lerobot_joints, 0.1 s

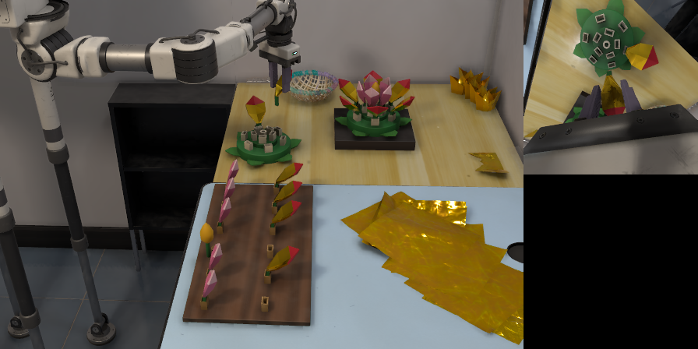R joints 11 93 -88 86 92 -92 -157, 726 303 169, 0 -1 -100, -80 60 -1, 35. Torso joints 608. Base. Camera 999 -1337 942, -17 83 -54, 98 18 -3
{"j1.pos": 11.2, "j2.pos": 92.7, "j3.pos": -88.3, "j4.pos": 86.4, "j5.pos": 92.3, "j6.pos": -92.2, "j7.pos": -157.5, "grip.pos": 32, "t1.pos": 608.4, "forward.pos": 0.0, "left.pos": 0.0, "turn_left.pos": 0.0}

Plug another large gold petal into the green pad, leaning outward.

{"j1.pos": 10.1, "j2.pos": 92.1, "j3.pos": -88.3, "j4.pos": 85.6, "j5.pos": 92.0, "j6.pos": -91.8, "j7.pos": -157.9, "grip.pos": 31, "t1.pos": 608.5, "forward.pos": -0.2, "left.pos": 0.1, "turn_left.pos": 0.0}
